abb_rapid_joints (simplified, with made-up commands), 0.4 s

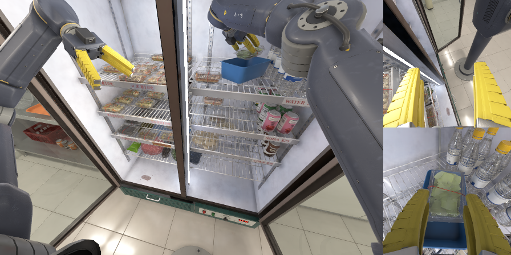R joints 117 -6 -117 36 -140 103 48, 869 -120 366, 61 -58 -54, -69 -73 0, 72. L joints 91 62 -54 93 -85 129 80, 471 325 325, -23 -73 -64, -96 30 0, 100. Camera 104 15 475, 75 13 -65, 18 -98 0
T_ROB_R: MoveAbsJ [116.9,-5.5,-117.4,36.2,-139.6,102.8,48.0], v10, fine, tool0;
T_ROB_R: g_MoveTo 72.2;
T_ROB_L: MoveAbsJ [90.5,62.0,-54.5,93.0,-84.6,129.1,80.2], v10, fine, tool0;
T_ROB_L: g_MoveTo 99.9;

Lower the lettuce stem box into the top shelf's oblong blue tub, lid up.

T_ROB_R: MoveAbsJ [116.3,-6.2,-117.4,34.3,-139.8,101.6,47.5], v20, fine, tool0;
T_ROB_R: g_MoveTo 60.4;
T_ROB_L: MoveAbsJ [90.5,62.0,-54.4,92.9,-84.5,129.0,80.2], v10, fine, tool0;
T_ROB_L: g_MoveTo 99.3;
